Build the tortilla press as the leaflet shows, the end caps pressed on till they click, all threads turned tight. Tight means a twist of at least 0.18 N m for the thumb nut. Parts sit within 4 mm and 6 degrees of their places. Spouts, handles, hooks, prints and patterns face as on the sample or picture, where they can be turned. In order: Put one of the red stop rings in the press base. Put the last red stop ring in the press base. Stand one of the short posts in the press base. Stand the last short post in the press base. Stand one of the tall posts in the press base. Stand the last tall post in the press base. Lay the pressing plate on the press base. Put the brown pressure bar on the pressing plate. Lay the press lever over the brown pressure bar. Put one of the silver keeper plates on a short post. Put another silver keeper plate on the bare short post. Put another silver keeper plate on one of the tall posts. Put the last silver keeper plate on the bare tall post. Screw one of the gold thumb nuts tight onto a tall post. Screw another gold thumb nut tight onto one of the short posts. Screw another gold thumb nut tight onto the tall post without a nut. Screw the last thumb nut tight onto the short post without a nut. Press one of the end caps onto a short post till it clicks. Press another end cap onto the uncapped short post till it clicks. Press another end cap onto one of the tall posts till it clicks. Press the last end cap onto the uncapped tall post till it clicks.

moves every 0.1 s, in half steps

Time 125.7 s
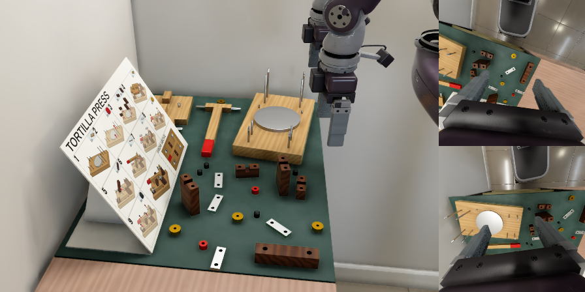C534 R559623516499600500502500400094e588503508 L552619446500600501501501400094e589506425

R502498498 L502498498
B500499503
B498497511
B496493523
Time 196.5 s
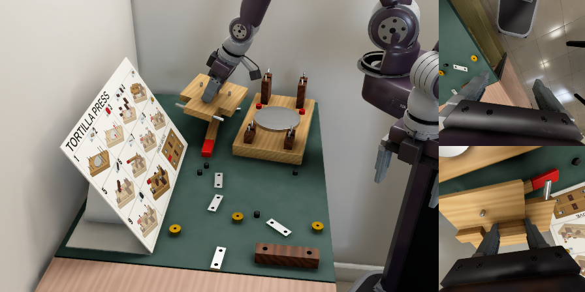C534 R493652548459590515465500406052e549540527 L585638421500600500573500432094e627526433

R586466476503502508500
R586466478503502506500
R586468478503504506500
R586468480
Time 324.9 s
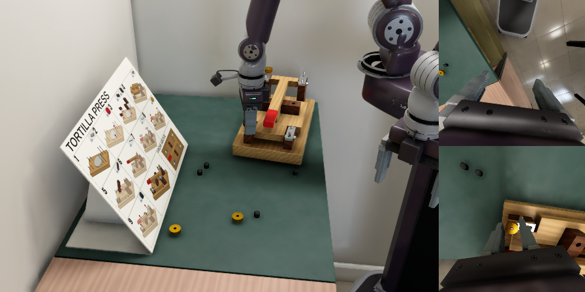C534 R518663519499600500493500600032e543541516 L585637421500600501573501432094e628526433

R502498500500470500500
R502498500500442500500
R502498500500410500500
R502496500500388500500
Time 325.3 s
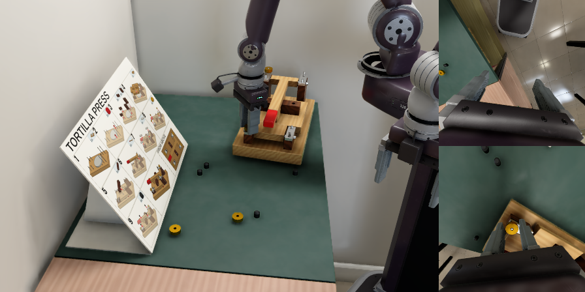C534 R518663519499600500447499585032e543541516 L585637421500600501573501432094e628526433

R504498499500378500500
R504498499500376500500
R502498500500376500500
R502498502500376500500
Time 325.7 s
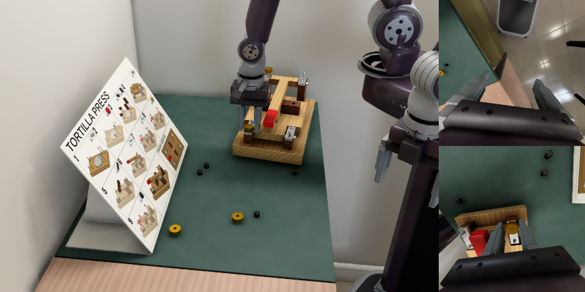C534 R518663519499600500401499512032e543541515 L585637421500600501573501432094e628526433

R502498502500374500500
R504498499500374500500
R502498500500376500500
R502498500500376500500
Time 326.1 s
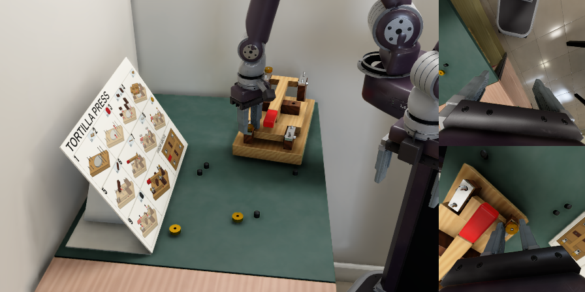C534 R518663519499600500428500430032e543541516 L585637421500600501573501432094e628526433

R502498500500376500500
R504498499500374500500
R504498499500376500500
R502496500500376500500
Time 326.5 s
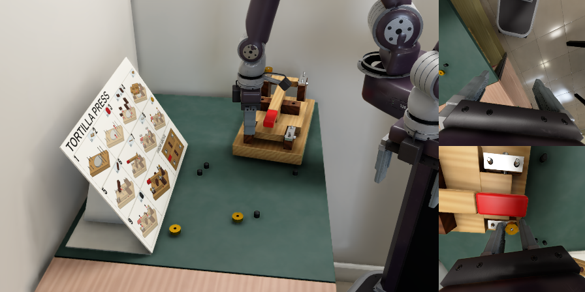C534 R518663519499600500499500400032e543541516 L585637421500600501573501432094e628526433

R502496500500376502500
R502498502500374502500
R504498501500374500500
R502498500502376500500
